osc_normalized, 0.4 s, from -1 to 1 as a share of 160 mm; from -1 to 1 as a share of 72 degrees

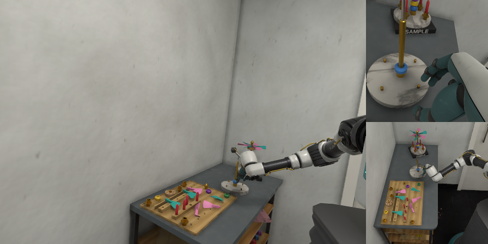R 291 -687 106, 30 -30 -90, -58 -81 7, 42, tips 15 18 124, 24 75 125, 6 75 125, -10 40 66, -22 39 60. Base. Camera 412 538 545, 20 -97 -12, -97 -21 9

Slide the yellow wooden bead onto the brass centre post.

[-0.015, 0.013, 0.014, -0.002, -0.002, 0.000, 0.12, 0.000, 0.000, 0.000, 0.000, 0.000, 0.000, 0.000, 0.000, 0.000, 0.000, 0.000, 0.000, 0.000, 0.000, 0.000, 0.032, -0.042, 0.008]
